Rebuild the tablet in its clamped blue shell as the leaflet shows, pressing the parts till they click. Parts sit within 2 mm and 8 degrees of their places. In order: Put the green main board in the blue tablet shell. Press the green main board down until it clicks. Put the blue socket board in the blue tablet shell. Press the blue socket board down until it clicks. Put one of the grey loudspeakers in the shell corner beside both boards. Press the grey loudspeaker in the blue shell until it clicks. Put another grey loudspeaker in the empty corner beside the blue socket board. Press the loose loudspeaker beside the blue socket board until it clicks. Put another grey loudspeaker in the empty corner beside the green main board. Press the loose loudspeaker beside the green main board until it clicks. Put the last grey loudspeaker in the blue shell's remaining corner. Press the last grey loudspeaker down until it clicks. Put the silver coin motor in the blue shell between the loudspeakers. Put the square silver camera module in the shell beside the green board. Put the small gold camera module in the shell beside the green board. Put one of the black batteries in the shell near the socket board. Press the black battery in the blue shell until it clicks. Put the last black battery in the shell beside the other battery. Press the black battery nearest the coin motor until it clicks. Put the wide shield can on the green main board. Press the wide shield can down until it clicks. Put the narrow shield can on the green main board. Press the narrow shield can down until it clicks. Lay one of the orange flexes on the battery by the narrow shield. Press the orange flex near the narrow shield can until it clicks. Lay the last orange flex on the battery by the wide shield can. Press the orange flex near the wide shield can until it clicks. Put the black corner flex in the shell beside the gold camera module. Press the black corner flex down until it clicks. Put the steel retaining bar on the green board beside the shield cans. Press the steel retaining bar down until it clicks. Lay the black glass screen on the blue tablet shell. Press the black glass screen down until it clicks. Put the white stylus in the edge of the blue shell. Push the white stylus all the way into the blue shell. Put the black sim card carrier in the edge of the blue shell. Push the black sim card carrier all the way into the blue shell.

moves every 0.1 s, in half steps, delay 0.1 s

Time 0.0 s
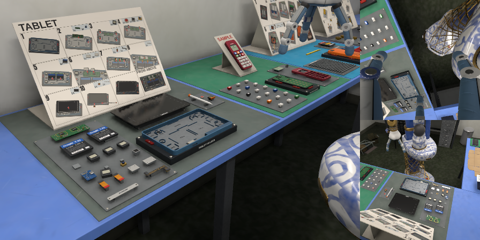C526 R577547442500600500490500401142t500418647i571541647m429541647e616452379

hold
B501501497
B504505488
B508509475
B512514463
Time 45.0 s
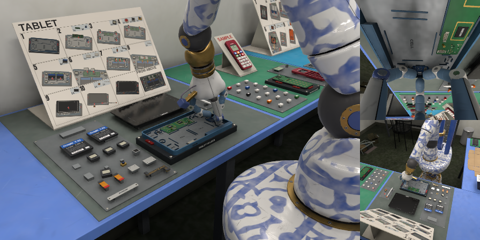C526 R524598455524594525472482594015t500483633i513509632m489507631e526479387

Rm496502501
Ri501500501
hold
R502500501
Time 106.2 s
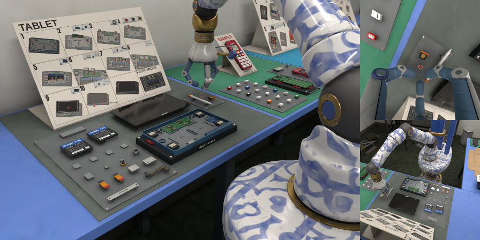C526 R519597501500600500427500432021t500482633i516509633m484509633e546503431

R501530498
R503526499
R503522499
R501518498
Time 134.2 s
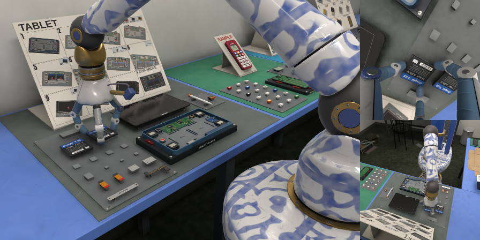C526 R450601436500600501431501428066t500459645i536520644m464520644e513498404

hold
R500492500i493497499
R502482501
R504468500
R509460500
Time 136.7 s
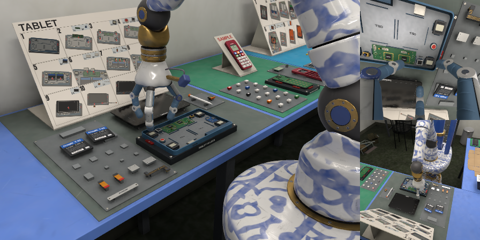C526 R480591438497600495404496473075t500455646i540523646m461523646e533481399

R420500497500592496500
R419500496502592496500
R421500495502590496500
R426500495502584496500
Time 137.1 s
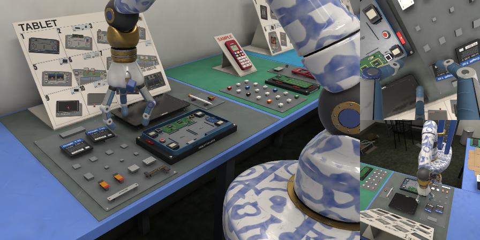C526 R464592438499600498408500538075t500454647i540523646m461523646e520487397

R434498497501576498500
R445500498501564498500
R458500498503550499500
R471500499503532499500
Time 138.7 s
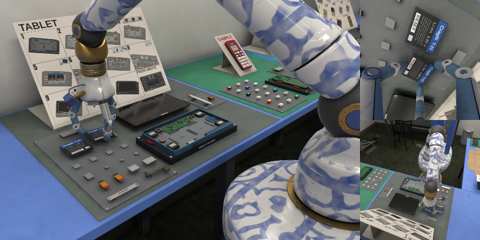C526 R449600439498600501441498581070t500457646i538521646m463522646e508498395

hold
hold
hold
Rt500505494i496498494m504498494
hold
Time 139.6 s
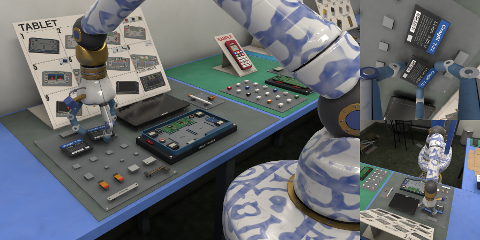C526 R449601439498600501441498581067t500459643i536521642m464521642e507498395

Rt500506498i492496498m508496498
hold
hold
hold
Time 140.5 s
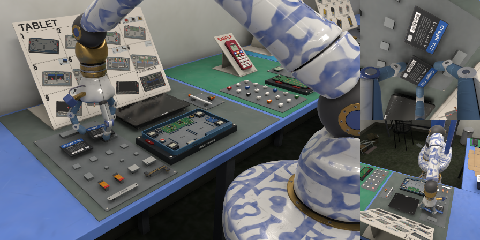C526 R449598439498600501441498581064t500460643i535520643m465520643e508496395

R530468502498498499500
R554484504497496496500
R583494505496494495500
R607498507494492495500
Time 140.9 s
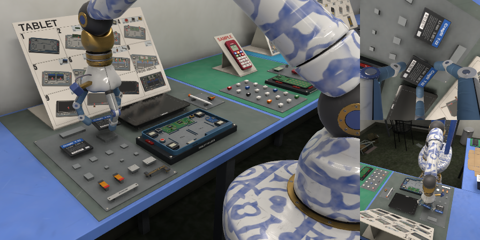C526 R457593439499600500440500580064t500460643i535520643m465520643e515490394

R622498508495492493500
R627500508495492493500
R627500508493492492500
R626500510493490492500
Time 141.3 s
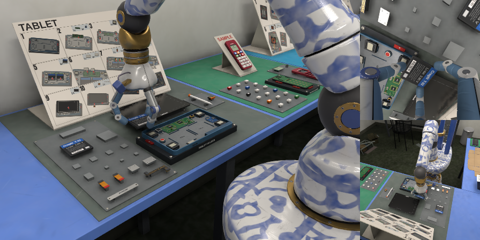C526 R483593440503600496435505576064t500460643i535520643m465520643e527481395

R617500509493492492500
R603498506494494495500
R583498505494494495500
R565500505496494495500
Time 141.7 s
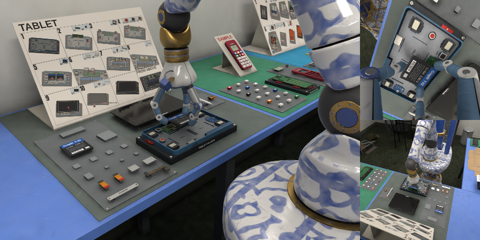C526 R506593441507599491432511572064t500460643i535520643m465520643e537477395

R541504503
R524506501
R509504500499500497500
hold
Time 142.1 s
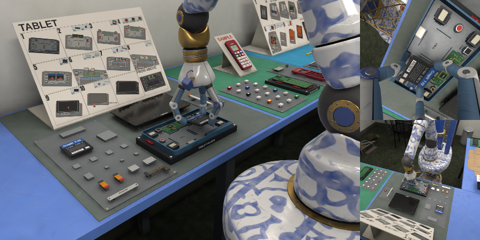C526 R514594441508599490430513571064t500460643i535520643m465520643e538476395

hold
hold
R499506502502500496500
R498512504503498495500
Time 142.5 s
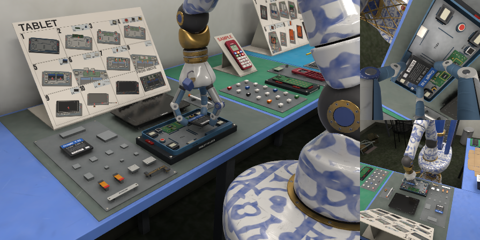C526 R514594441510599490430514570064t500460643i535520643m465520643e538477396

R498514504
R499510502501500498500t500503499i494497498m506498498
Rt500501500i498499500m502499500
Rt500500501i500500501m500500501
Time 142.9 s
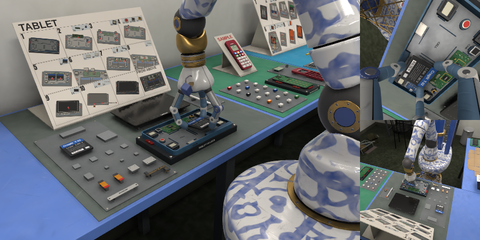C526 R514596442512599491430515570065t500460643i535520643m465520642e536478397

R501496498t500499502i501501502m499501502
Rt500498503i501501503m498501503
Rt500498503i501501503m498501503
R500496500t500498502m499500502
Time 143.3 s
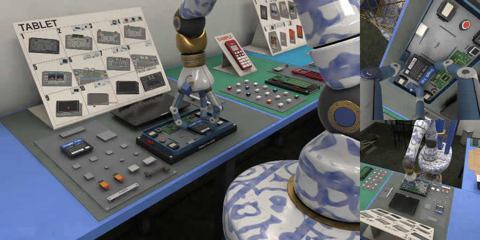C526 R514596442512599491430515570070t500458646i537521646m462522646e536478396

R500488500
R499480502t500501499i500500499m501499500
R497472505506500505500t500504499i495497499m505497499
R494472508511500513500t500501498i499499498m501499498
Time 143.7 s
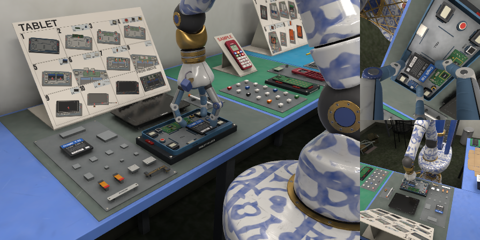C526 R513592442511599493430513570068t500458646i537521646m463521646e538476394

R490480511517500520500t500502500i497498500m503498499
R484490514521500525500t500499499i501501499m499501499
R483496516523500525500i501501499
R485496515523500525500
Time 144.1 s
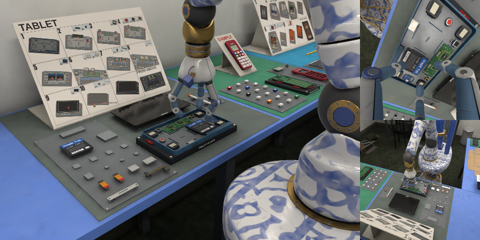C526 R510590445495600506430492571066t500459645i535520645m465520645e544472389

R489496512518500521500
R494496508513500514500
R495498504
R499498502501500503500
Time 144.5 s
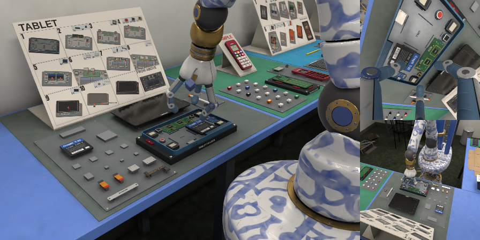C526 R508589447485597516431478569067t500458644i536521644m464521645e547471387

hold
R500500500
R498502499
R500510500
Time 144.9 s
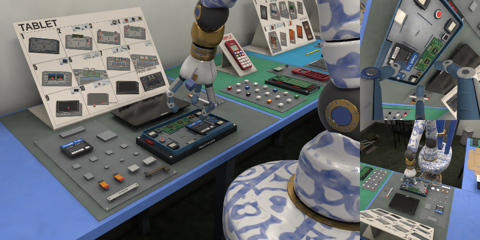C526 R508589447484597516431478569067t500458644i536521644m464521645e547471388

R501518498
R501524498
R501524498
R501522498
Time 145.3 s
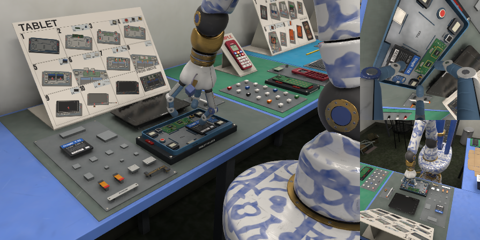C526 R508593447484597516431478569067t500458644i536521644m464521645e546472389

R500520500
R498524504
R498524504t500496502
R495524504t500495503
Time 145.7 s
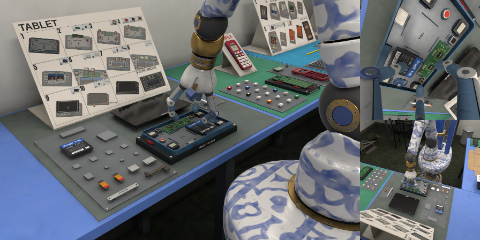C526 R509595446486598514431480570064t500463641i536521644m464521645e545473391

hold
hold
R495508504t500493505
R494494503t500492505
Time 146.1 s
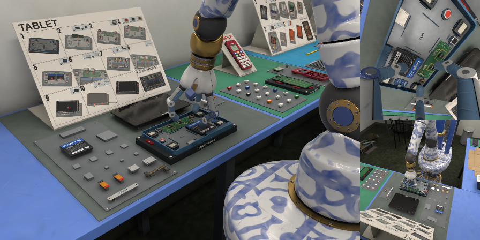C526 R509595446487598514431481570064t500463641i536521644m464521645e544473391

R490478502504498505500t500491505
R482466495504496502500t500489505i503501502m497502502
R460472486503492499500t500493502i504502502m495503502
R434488475500486496500t500499500i504502502
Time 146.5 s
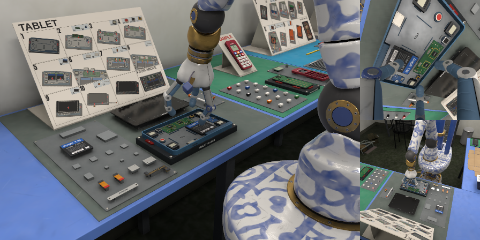C526 R504589446485598515429479567076t500450648i538522646m462522646e545471388

R406500464497480492500
R387504457496476491500t500503498
R378504452494474490500t500501499e429528501
R377504454494474490500
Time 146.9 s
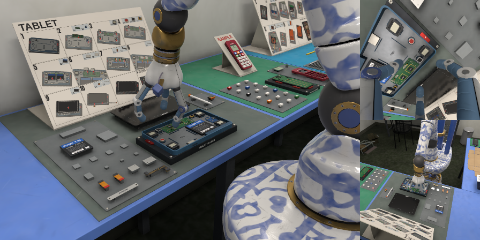C526 R482590438490599510418486555078t500453646i540523647m459524647e534476388

R377504451494474490500
R378506452493474492500
R387504457492476494500
R398504462494478495500
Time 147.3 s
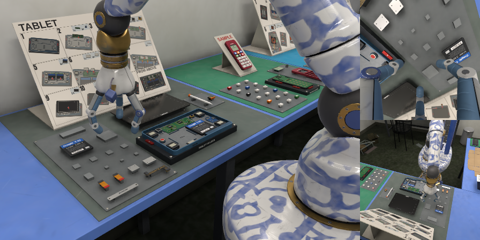C526 R457591428497600504408495540078t500453646i540523647m459524647e518485389

R417502470496482495500
R434502475495486497500
R456502484496490498500
R472502490
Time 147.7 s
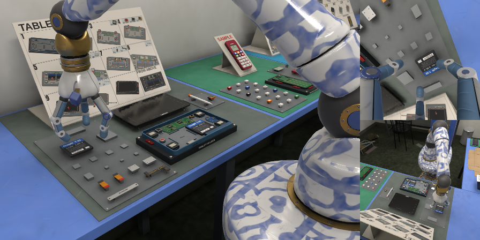C526 R443591423500600500405500530078t500453646i540523647m459524647e509493390

R487500495499498502500
hold
hold
hold
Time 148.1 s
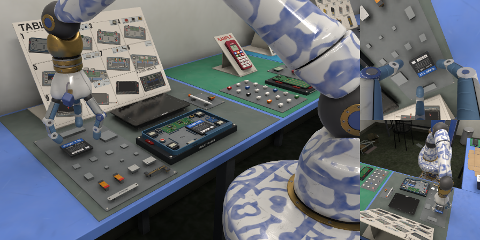C526 R441591422500600500404500529078t500453646i540523647m459524647e508494390

R497514501501500498500
R495528502
R494534503503500499500
R495532504
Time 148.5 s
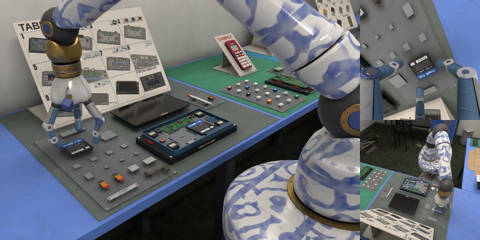C526 R440595422501600500404501529078t500453646i540523647m459524647e507496391

R499526502
R500520500
R500510500
hold
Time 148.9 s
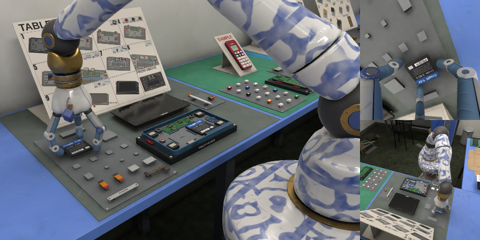C526 R440600423501600501404500529078t500453646i540523647m459524647e504499391

hold
Rt500503500i498499500m502499500
Rt500505498i496498497m504497498
hold
Rt500505495i495497495m504498496
Rt500505496m504498496
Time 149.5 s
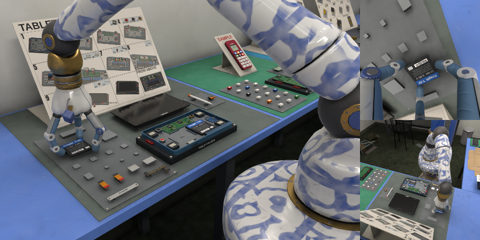C526 R440600423501600501404500529070t500457645i537521644m463521645e504499391

Rt500504500i496497500m505497500
Rt500505502i494497501m507495501
hold
Rt500507498i494497498m508494497
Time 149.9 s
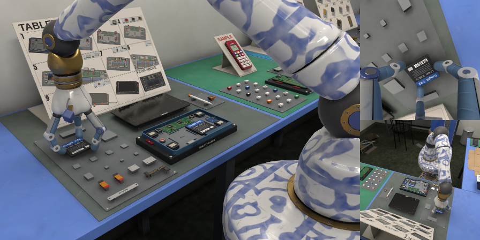C526 R440600423500600501404500529066t500459644i534520643m464521645e505499391

Rm508494496
hold
Rm507494497
hold
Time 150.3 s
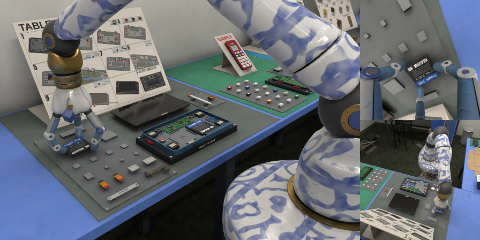C526 R440600423500600501404500529064t500459643i533519642m465521643e505499391

hold
R500494500
R500484500i497499500m506493498
R504470500
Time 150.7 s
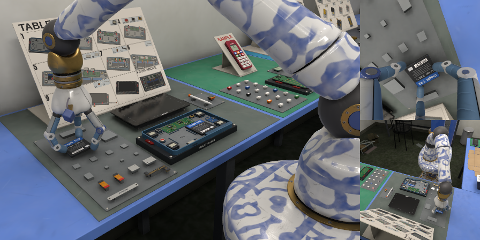C526 R440599423501600501404500529063t500460643i532519642m465522643e505498391

R511462501
R529470504
R553484507
R580494511501502498500t500506498i498499499m506492498
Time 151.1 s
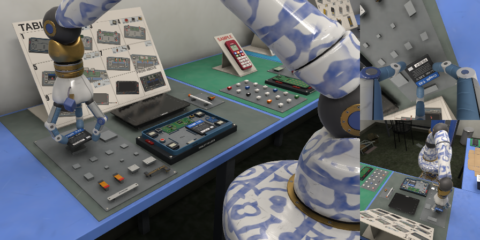C526 R444593423500600501404500529063t500460643i532519642m464521643e510492390

R602496513
R616498516
R622500517
R624500518499500497500
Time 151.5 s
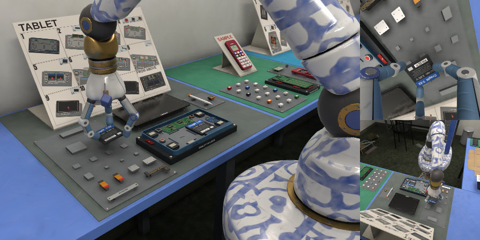C526 R466593426500600502405500530063t500459643i532519642m464521643e524481389

R624498518
R614498515
R602500513
R582500511500502496500
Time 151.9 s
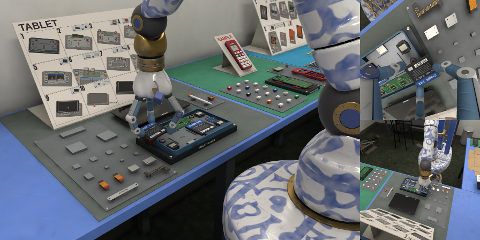C526 R490593429500600501405500530063t500459643i532519642m464521643e536474388

R565500509
R544500507
R527500505i499499500
R512500502
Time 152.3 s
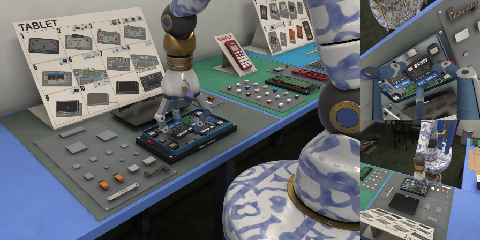C526 R503593430502600501405501531063t500459643i532519642m464521643e541472387

hold
R500500500
hold
hold
R499506502496498503500
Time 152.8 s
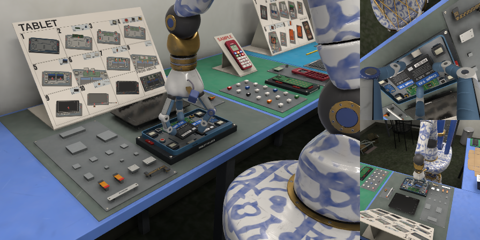C526 R504593430502600501405502531064t500459643i532519642m464521643e541472387

R499514502495498504500
R499516502
R500514500t500505499i499500500m505494499
R500506500t500502500i499500500m502498500
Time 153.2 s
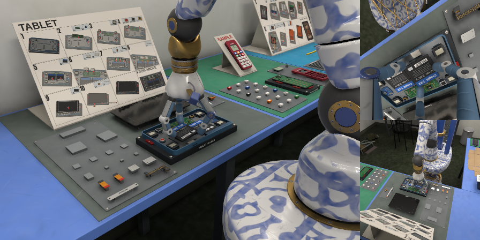C526 R503596430501600499404501530064t500459643i532519642m464521643e540474390

Rt500499501i500500501m500500501
R500496500t500499502i501501502m499501502
R500496500t500498503i503501503m498501503
Rt500498503i503502504m498501503
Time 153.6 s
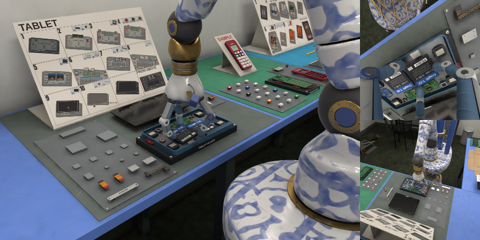C526 R504596430500600499405501530067t500458644i532519643m463522645e540473389

R500498500i503501503
Ri503501502
R500498500m500499500
R500488500i502501500
R499478502499500502500t500502497i500500497m503498498
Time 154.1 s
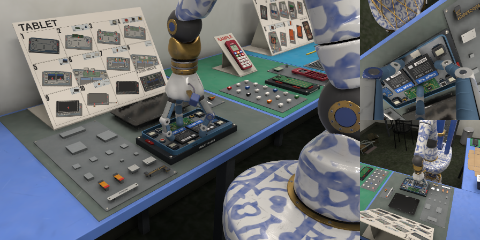C526 R503595430500600499405501530072t500456647i537521647m461523647e541473389

R490472502503500508500t500503499i497499499m504498499
R478474502506500514500t500506499i493496499m507496499
R466480505507500522500t500501500i499499500m502499500
R461488506508500527500t500499499i502501499m499500499
